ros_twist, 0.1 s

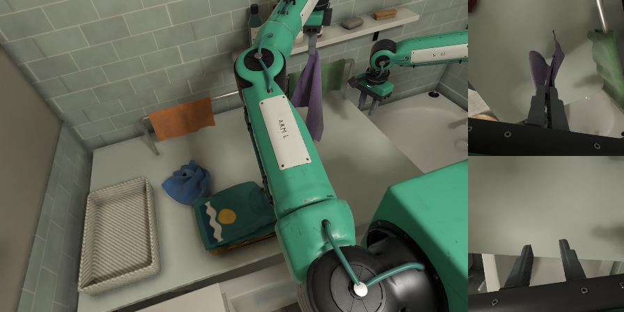R 630 -236 152, 1 0 -100, 97 24 1, 36. L 713 -42 392, -1 0 -100, 81 -58 -1, 4. Base. Camera 4 368 820, 66 -10 -74, -29 -95 -13

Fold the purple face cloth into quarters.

right_twist: {linear: {x: 0.006, y: -0.053, z: 0.009}, angular: {x: 0.01, y: 0.00, z: -0.10}}
right_gripper: {position: 0.036}
left_twist: {linear: {x: 0.010, y: -0.095, z: -0.035}, angular: {x: -0.04, y: 0.03, z: -0.69}}
left_gripper: {position: 0.005}
cmd_vel: {linear: {x: 0.000, y: 0.000}, angular: {z: 0.00}}
